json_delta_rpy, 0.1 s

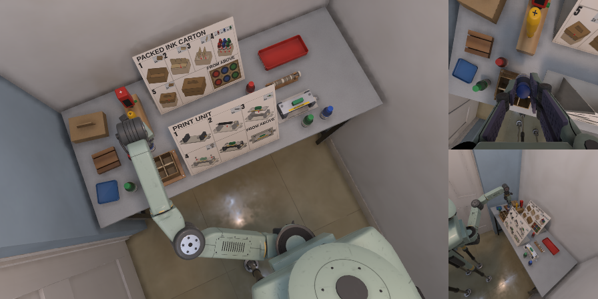R 771 311 239, 18 5 -98, 26 -97 0, 23. Base. Camera 399 167 1295, 20 -10 -97, -43 -90 0

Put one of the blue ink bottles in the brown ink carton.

{"arm": {"grip": 0.00}, "base": {"forward": -23.8, "left": -7.7, "turn_left": 0.0}}
